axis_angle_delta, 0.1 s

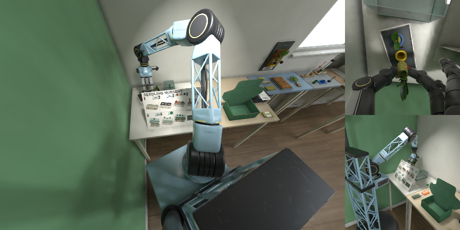R 796 3 169, 0 5 -100, -97 25 1, 22, tips 0 -23 175, 30 95 176, 0 22 177, -30 95 176. Base. Camera 4 170 843, 51 -26 -82, -46 -89 0

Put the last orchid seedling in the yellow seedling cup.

position: 0.2 -0.3 -4.0; rotation: -0.24 -0.96 0.15 0.5; gripper: 0.7; thumb: 0.0 1.2 -0.4; middle: 0.0 -1.9 -0.7; ring: 0.0 0.0 0.0
base: 0.0 0.0 0.0
